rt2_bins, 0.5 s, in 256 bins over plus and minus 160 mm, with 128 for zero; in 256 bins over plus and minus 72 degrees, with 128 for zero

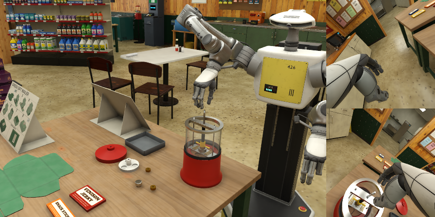R 589 -166 369, 0 0 -100, 99 -14 1, 44, tips 14 21 134, 25 81 136, 7 81 136, -11 44 72. L 600 273 204, 0 0 -100, -98 -17 0, 56, tips 13 -15 134, 26 -87 135, 7 -87 135, -11 -43 72. Base. Camera 1569 411 794, -72 -59 -37, -64 77 0

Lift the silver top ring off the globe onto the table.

0 127 128 78 128 128 128 148 128 128 128 128 128 128 128 128 128 128 128 128 128 128 128 128 128 128 117 128 128 128 128 128 128 128 128 128 128 128 128 128 128 128
